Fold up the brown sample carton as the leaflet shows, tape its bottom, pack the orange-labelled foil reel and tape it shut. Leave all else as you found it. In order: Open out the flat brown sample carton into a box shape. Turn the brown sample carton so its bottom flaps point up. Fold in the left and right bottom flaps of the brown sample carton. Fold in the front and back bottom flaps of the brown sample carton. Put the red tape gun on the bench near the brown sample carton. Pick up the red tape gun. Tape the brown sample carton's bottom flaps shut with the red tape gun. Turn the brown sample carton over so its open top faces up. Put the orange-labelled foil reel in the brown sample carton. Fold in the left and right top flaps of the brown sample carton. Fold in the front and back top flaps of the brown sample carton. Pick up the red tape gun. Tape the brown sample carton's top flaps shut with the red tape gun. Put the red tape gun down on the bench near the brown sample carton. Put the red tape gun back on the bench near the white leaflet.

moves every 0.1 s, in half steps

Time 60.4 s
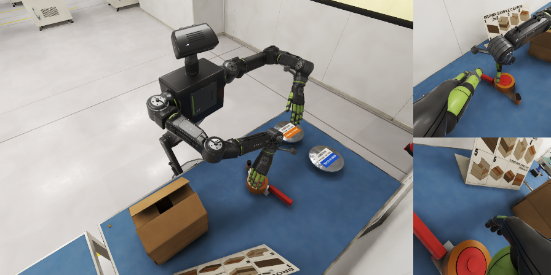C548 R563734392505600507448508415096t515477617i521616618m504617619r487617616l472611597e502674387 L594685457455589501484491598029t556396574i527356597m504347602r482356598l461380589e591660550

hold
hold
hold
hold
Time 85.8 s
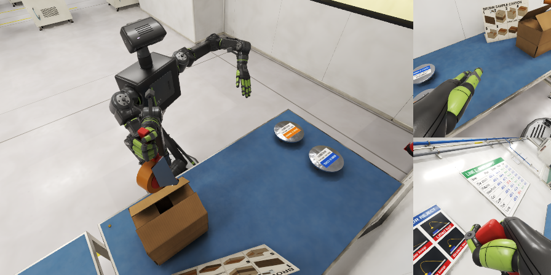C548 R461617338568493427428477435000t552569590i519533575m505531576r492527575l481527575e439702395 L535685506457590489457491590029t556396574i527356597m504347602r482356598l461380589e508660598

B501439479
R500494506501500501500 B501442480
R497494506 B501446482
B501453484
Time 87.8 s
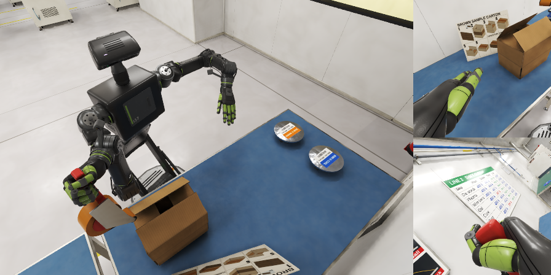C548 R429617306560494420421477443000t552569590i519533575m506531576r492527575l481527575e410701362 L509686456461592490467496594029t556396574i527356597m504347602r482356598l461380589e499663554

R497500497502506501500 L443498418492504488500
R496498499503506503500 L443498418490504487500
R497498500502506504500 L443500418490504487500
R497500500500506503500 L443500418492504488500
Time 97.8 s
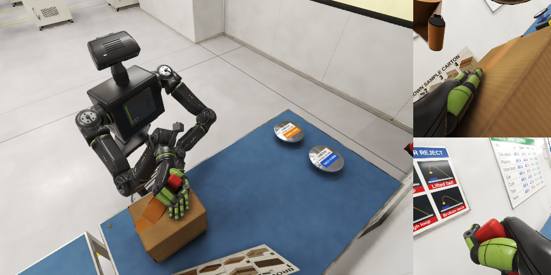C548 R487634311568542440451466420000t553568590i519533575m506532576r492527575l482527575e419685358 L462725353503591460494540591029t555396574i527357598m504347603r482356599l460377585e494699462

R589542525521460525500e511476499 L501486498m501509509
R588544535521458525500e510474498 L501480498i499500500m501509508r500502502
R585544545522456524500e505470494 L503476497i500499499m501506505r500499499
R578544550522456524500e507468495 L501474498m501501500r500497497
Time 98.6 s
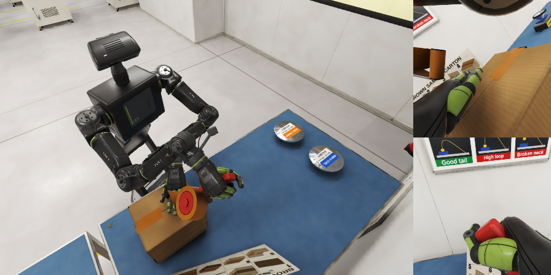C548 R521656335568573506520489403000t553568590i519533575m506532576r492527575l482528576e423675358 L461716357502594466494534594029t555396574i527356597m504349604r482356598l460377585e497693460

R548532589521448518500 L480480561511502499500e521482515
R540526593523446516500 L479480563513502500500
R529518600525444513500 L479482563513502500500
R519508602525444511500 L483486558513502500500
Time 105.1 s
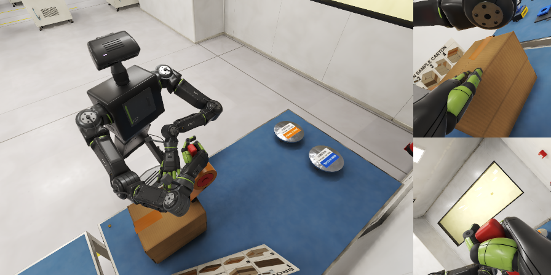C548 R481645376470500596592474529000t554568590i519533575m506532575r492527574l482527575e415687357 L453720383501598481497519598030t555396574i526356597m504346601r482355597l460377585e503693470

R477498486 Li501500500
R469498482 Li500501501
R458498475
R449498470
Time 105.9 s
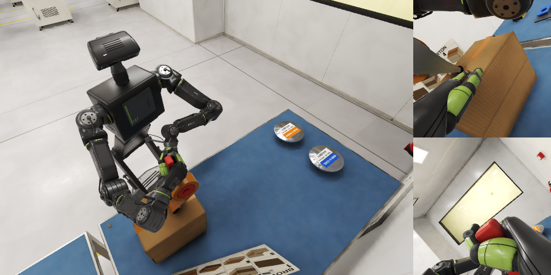C548 R463645364471500596592474528000t554568590i519533575m506532575r492527574l482527575e403691351 L452720383501598481497519598030t555396574i527357597m504346601r482355597l460377585e503693470

R443498465
R444498467
R444498467
R444496467
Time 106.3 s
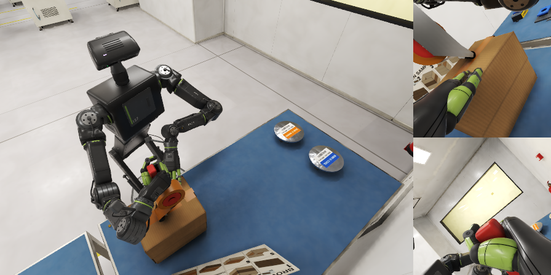C548 R452645357471500596592474528000t554568590i519533575m506532575r492527574l482527575e396691348 L452720383501598481497519598030t555396574i527357597m504346602r482355597l460377585e503693470

R444498467 Lm500517516
R444498467
R444498467 Lm500518516
R444498467 Lm500517515
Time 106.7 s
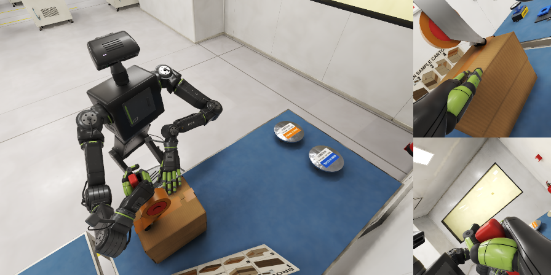C548 R438645348471500596592474528000t554568590i519533575m506532575r492527574l482527575e389690345 L452720383501598481497519598030t555396574i527357597m504346602r482355597l460377585e503693470

R455498476
R479498490
Lm500517515
hold
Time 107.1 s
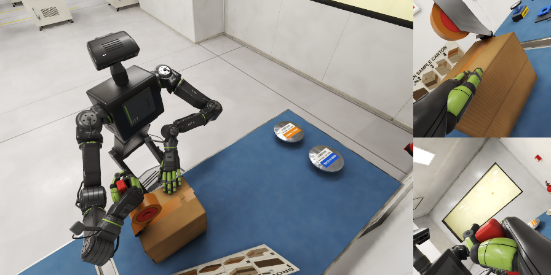C548 R432646344471500596592474528000t554568590i519533575m506532575r492527574l482527575e386690344 L452720383501598481496519598029t555396574i527357597m504347602r482355597l460377585e503693471

R502496504
R500486503
R497466503
R499446504 Lm499517515
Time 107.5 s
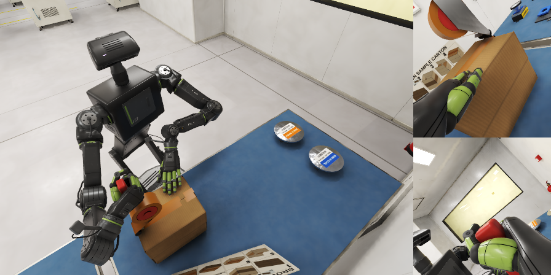C548 R432643344471499596592474528000t554568590i519533575m506532575r492527574l482527575e386688344 L452720383501598481497519598029t555396574i527357597m504347602r482355597l460377585e503693470

R499432504
R506418505500500497500
R516404508503502497500
R538418524
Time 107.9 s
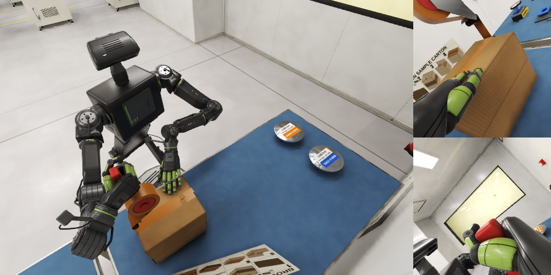C548 R433629344471499596592473528000t554568590i519533575m506532575r492527574l482527575e391679342 L452720383501598481497519598029t555396574i527357597m504347602r482355597l460377585e503693471

R562456544
R580488557
R588504560
R589508562
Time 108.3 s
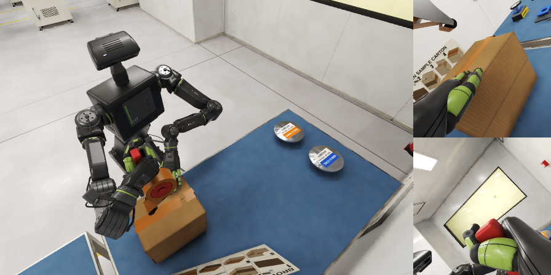C548 R450621355471498596592472528000t554568590i519533575m506532575r492527574l482527575e402677345 L453720383501598481497519598029t555396574i527357597m504347602r482355597l460377585e503693470

R588510563e545506524
R586510562e543502526
R586510559e547496528
R583516556e548498533
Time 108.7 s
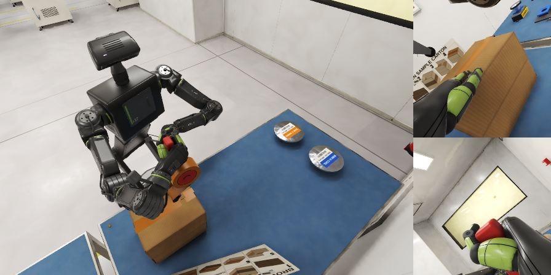C548 R470624368471498596592472528000t554568590i519533575m506532575r492527574l482527575e412678351 L453720383501598481497519598029t555396574i527357597m504347602r482355597l460377585e503693470

R576526553e543504533
R559542544e528516529
R535560527e509528518 Lm499517516
R515562513e495532512
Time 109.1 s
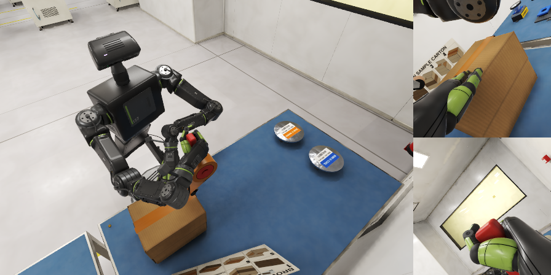C548 R482631376471498596592472527000t554568590i519533575m506532575r492527574l482527575e419682357 L453720383501598481497519598029t555396574i527357597m505347602r482355597l460377585e503693470

R503550505498500499500e494526508
R499534504e493516505
R499526502
R499514502
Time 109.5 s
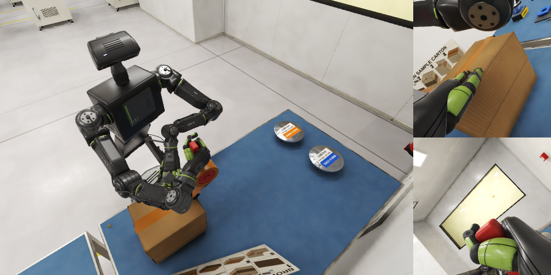C548 R484643377471498596592472527000t554568590i519533575m506532575r492527574l482527575e417687358 L453720383501598481497519598030t555396574i527357597m504347602r482355597l460377585e503693470

R499506502
hold
hold
R499498502
R499500502
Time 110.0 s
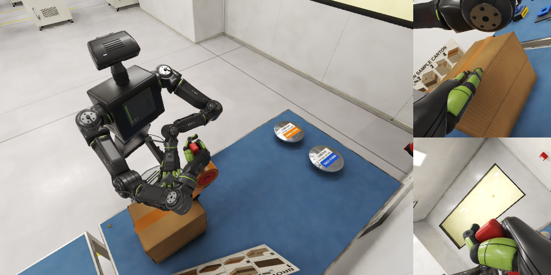C548 R484644377471498596592472527000t554568590i519533575m506532575r492527574l482527575e417687358 L453720383501598481497519598030t555396574i527357597m504346602r482355597l460377585e503693470

R497502503
R497502503
R499502502
R497502500
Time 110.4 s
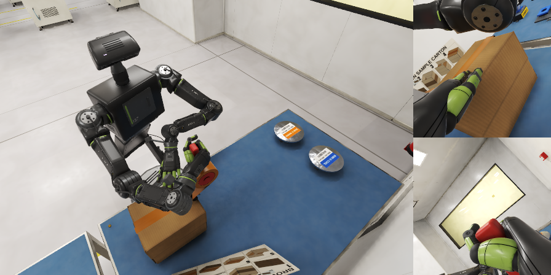C548 R483645377471498596592472527000t554568590i519533575m506532575r492527574l482527575e417688358 L453720383501598481497519598030t555396574i527357597m504346602r482355597l460377585e503693470

R496502499
R493502496
R488502493 Lm499518516
R481500489
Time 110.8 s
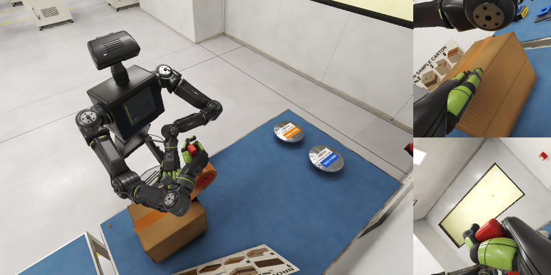C548 R481645376471499596592472528000t554568590i519533575m506532575r492527574l482527575e416688357 L453720383501598481497519598030t555396574i527357597m504346602r482355597l460377585e503693470

R473500485
R467500483
R463500479
R462500476
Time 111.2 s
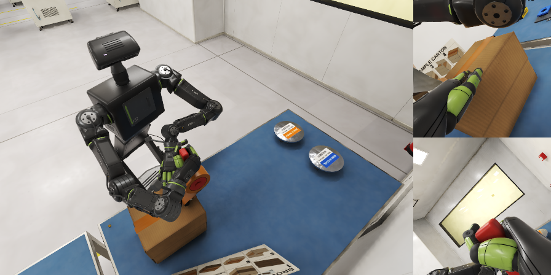C548 R474645371471499596592472528000t554568590i519533575m506532575r492527574l482527575e412690355 L453720383501598481497519598029t555396574i527357597m504347602r482355597l460377585e503693470

R462500476
R463500479
R463500479
R464500478
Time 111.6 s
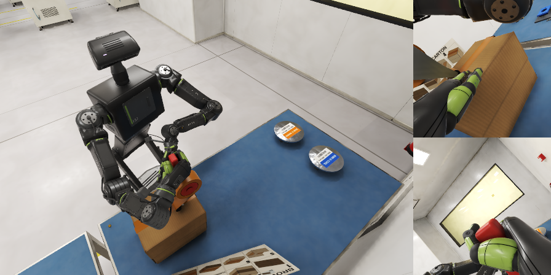C548 R466645366471499596592472527000t554568590i519533575m506532575r492527574l482527575e406691353 L452720383501598481497519598029t555396574i527357597m504347602r482355597l460377585e503693470

R472500484 Lm499517515
R487500494
hold
Lm500517515
hold
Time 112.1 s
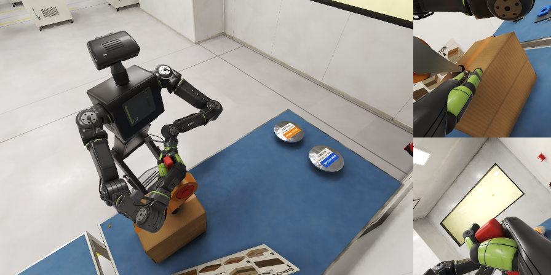C548 R464645364471499596592472528000t554568590i519533575m506532575r492527574l482527575e404691352 L452720383501598481497519598029t555396574i527357597m504347602r482355597l460377585e503693470

R499488502
R499470502
R499446502
R500432503
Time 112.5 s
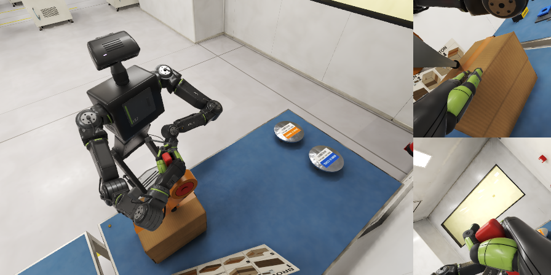C548 R464640364471498596592472527000t554568590i519533575m506532575r492527574l482527575e405689351 L453720383501598481497519598029t555396574i527357597m504347602r482355597l460377585e503693470

R502418504 L501512508
R502408504 L502508507
R502418507 L510488506
R504446508 L523458506m499516514
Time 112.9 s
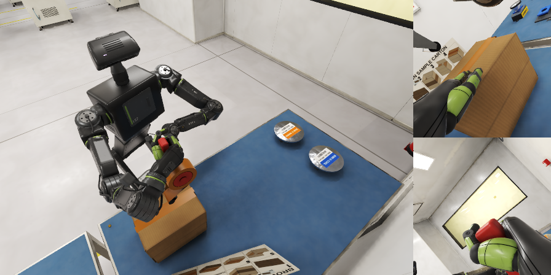C548 R464622364471498596592472528000t554568590i519533575m506532575r492527574l482527575e410678349 L453719383501598482497518598028t555396574i527357597m506350606r482355597l460377585e504692470

R506470515498500499500 L535436514507498504500m498514511
R505482525495500496500 L539430525505494507500m498508505
R503488534491500495500 L539446543501488514500m500491492
R499494536491500495500 L543470564496482523500m500487490
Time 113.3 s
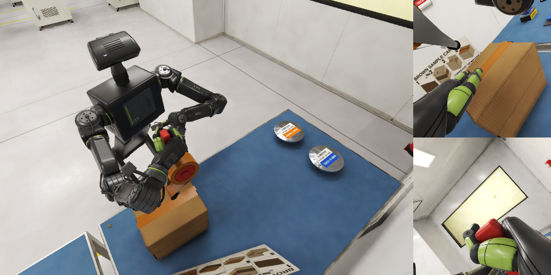C548 R465618369471502596591471529000t554568590i519533575m506532575r492527574l482527575e412675350 L463705390494598484489515598023t555396574i527357597m504359613r482355597l460377585e509685475

R498498537492500494500 L544486578495480527500m501488490e525512604
R499502541491500492500 L544492581494480529500m500493493e517506613
R499504541488500493500 L545492580494478529500m500494495
R499504541488500493500 L545490577496478530500m500496497
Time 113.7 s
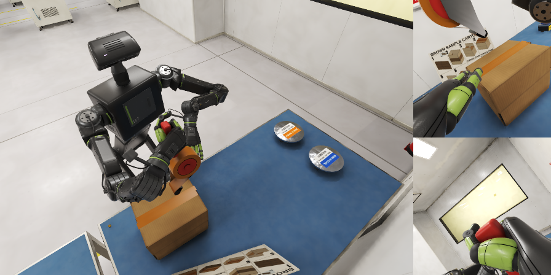C548 R466620377471509595590469531000t554568590i519533575m506532575r492527574l482527575e412678351 L472703407476594476469516594029t555396574i527357597m504347602r482355597l460377585e513687500

R498504543488500493500e499504502 L545490577496478530500m500498498
R497506541488500493500 L544490576494478529500m500499498
R496506539488500493500 L544488576494480529500m500498497
R498508540488500493500 L546486573496480530500m500497497
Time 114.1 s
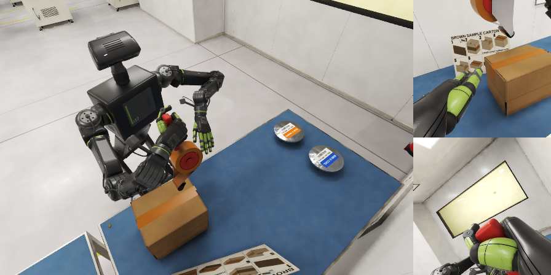C548 R466622386471518594588467533000t554568590i519533575m506532575r492527574l482527575e412680351 L482700423460585467451511587029t555396574i526357597m504348605r482355597l460377585e509684529

R498508540488500493500 L549486572496478530500
R496510539488500493500 L549486572496478530500m500498498
R496512539486500491500 L549484572496480530500m500499498
R496512539488500490500 L548482571494480529500
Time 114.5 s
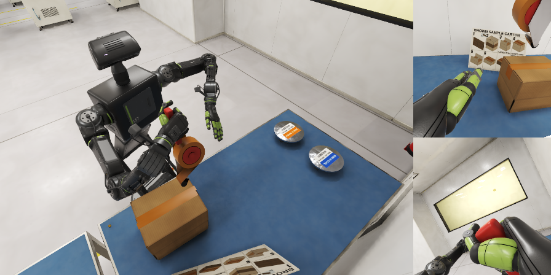C548 R466625394473527592587465536000t554568590i519533575m506532575r492527574l482527575e413682353 L493697439448573456436501577029t555396574i526357597m504347603r482355597l460377585e499669553

R498512537488500490500 L549482569496478530500
R498514537488500493500 L550482568496478530500m500499498
R498520546485500490500 L554480566493476533500m500498497
R498530561480500486500 L557476563493474536500e456454528
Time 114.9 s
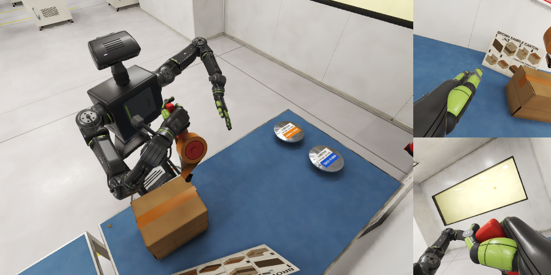C548 R466630404475537589584463539000t554568590i519533575m506532575r492527574l482527575e414684355 L505692453442557442424488564028t555396574i526357597m504349605r482355597l460377585e487650565

R499542572476500485500 L560474563492472540500e460478526
R501550579474500484500 L559476560491470542500e469488518
R503558581473500483500 L562476560491470542500e477494512
R503564578471500481500 L563478558493470543500e478504513
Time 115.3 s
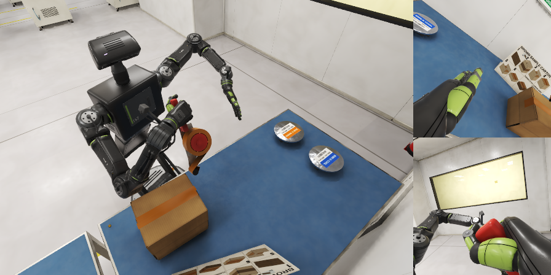C548 R467642419479553582580462545000t554568590i519533575m506532575r492527574l482527575e416689358 L518687465442537427418470549028t555396574i526357597m504349605r482355597l460377585e479646570

R502570572473500480500 L566478555494470542500e485518511
R502576569474500481500 L567478554494472539500e495520506
R504580564474500484500 L557480545494476532500e496516505
R505584559473500483500e495518506 L541486532496482523500e500512500
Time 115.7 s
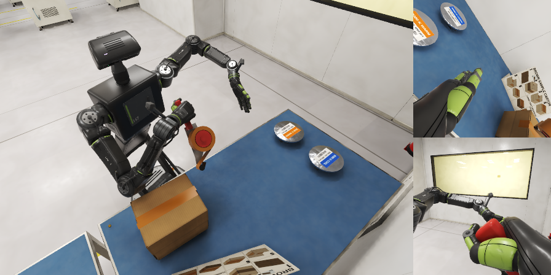C548 R469662436487570570575461554000t555568590i519533575m506532575r492527575l482527575e416695362 L534682477452516413422447533028t555396574i526357597m504349605r482355597l460377585e476650571

R505588554474500484500e487512497 L521492518497490513500
R506588546477500484500e487518503 L505494507
R507590542477500484500e491526511 L497496500500500500500
R506596539474500484500
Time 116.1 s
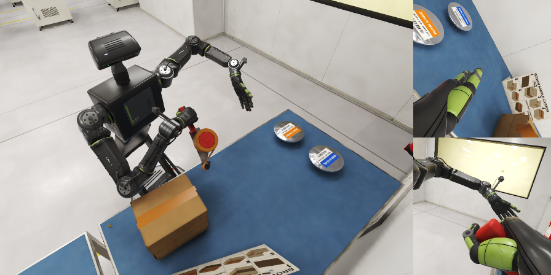C548 R472683447495581558570462560000t555568590i519534575m506532576r492527575l482527575e413701364 L536681479454513412423444532028t555396574i526357597m504349605r482355597l460377585e476650571

R508594538476500485500
R507596535477500484500 L496498499500500500500
R508596530477500484500
R508596528479500485500 L496498499
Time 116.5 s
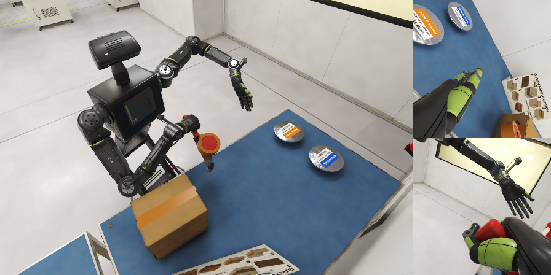C548 R475706454503589545567465566000t555568590i519534575m506532576r492527575l482527575e411708368 L536681479454513412423444532028t555396574i526357597m504349605r482355597l460377585e476650571

R508600525479500485500
R508600522479500485500
R507600516480500486500
R505602512480500486500
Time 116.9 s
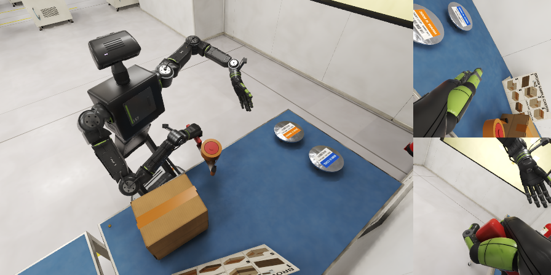C548 R477729458511594534563468570000t555568590i519534575m506532576r492527575l482528576e406715373 L536681479454513412423444532028t555396574i526357597m504349605r482355597l460377585e476650571

R503602505480500486500
R500602503482500487500
R498604499483500489500
R498604496483500489500
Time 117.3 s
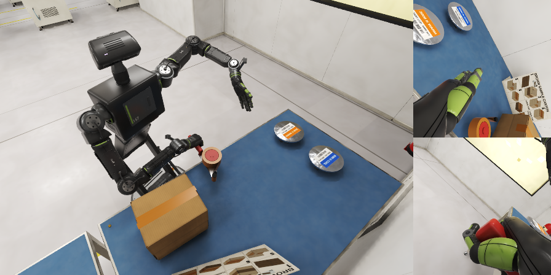C548 R478753458517596523561471574000t555568590i519534575m506532576r492527575l482528576e401721378 L536681479454513412423444532028t555396574i526357597m504349605r482355597l460377585e477650571

R498590496486500491500
R497572497491500492500
R498550499492500494500
R496534499
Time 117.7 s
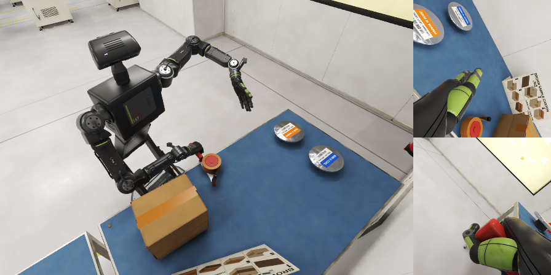C548 R479769458521596518560473575000t555568590i519534575m506532576r492527575l482527575e397724381 L536681479454513412423444532028t555396574i526357597m504349605r482355597l460377585e477650571

R497516500
R498506499
R497502497
hold
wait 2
